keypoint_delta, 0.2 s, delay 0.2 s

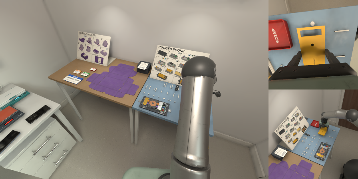R 431 646 507, 0 100 0, -41 0 -91, 81. Base. Camera 691, 0 70 71, 100 0 0

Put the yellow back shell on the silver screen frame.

R435486504496499491504499509
